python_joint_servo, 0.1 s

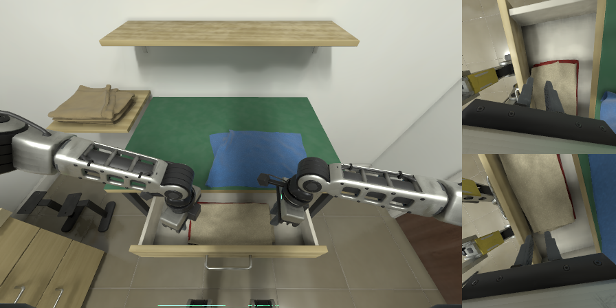R joints 48 49 -82 119 62 -72 -13, 302 -130 838, -7 21 -98, 98 -14 -10, 23. L joints 76 34 -116 118 65 -73 160, 290 134 833, -6 11 -99, 93 -36 -9, 23. Torso joints 481. Base. Head 0 50. Camera 117 0 1349, 64 0 -77, 0 -100 0
right.servo_j([0.832, 0.857, -1.438, 2.071, 1.086, -1.254, -0.224])
right.gripper.move(0.023)
left.servo_j([1.322, 0.592, -2.030, 2.057, 1.139, -1.274, 2.792])
left.gripper.move(0.023)
torso.move(0.481)
base.move(0.000, 0.000, 0.000)
head.move(0.002, 0.872)

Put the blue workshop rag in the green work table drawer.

right.servo_j([0.850, 0.897, -1.388, 2.131, 1.072, -1.269, -0.097])
right.gripper.move(0.027)
left.servo_j([1.372, 0.586, -2.019, 2.118, 1.134, -1.313, 2.745])
left.gripper.move(0.028)
